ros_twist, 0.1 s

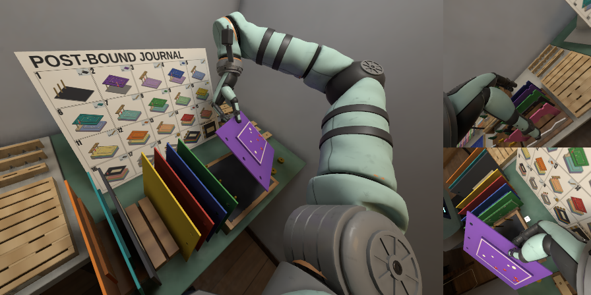R 400 -341 198, -93 4 -36, 34 42 -84, 0, tips 13 36 104, 18 46 105, 3 45 105. L 431 270 233, -1 0 -100, -100 0 1, 81, tips 13 10 103, 18 -89 104, 3 -90 105. Base. Head -44 32. Camera 223 -63 411, 41 -59 -69, -66 -72 22

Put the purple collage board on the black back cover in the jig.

right_twist: {linear: {x: -0.013, y: -0.084, z: -0.107}, angular: {x: -0.36, y: 0.42, z: -0.42}}
right_gripper: {position: 0.000}
right_thumb: {thumb_x: 0.000, thumb_y: 0.000, thumb_z: 0.000}
right_index: {index_x: 0.000, index_y: 0.000, index_z: 0.000}
right_middle: {middle_x: 0.000, middle_y: 0.000, middle_z: 0.000}
left_twist: {linear: {x: 0.000, y: 0.000, z: 0.000}, angular: {x: 0.00, y: 0.00, z: 0.00}}
left_gripper: {position: 0.081}
left_thumb: {thumb_x: 0.000, thumb_y: 0.000, thumb_z: 0.000}
left_index: {index_x: 0.000, index_y: 0.000, index_z: 0.000}
left_middle: {middle_x: 0.000, middle_y: 0.000, middle_z: 0.000}
cmd_vel: {linear: {x: 0.000, y: 0.000}, angular: {z: 0.00}}
head: {pan: 0.00, tilt: 0.00}
